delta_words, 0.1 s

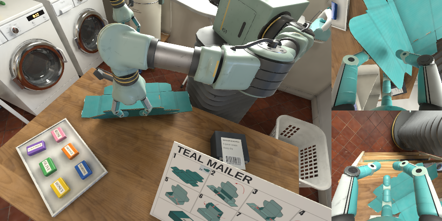R -151 472 793, 24 97 3, 60 -12 -79, 29, tips 0 -23 147, 20 12 147, -19 11 147. L -81 428 312, -1 99 11, -11 -11 99, 41, tips 0 30 147, 24 -14 146, -24 -14 146. Base. Camera 1466, 4 81 58, 100 -5 0

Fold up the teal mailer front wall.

R right 0 open 1t500501500m500500500 L right 1 up 16 near 5 open 1t500499500i500500500m500500500 B500500500
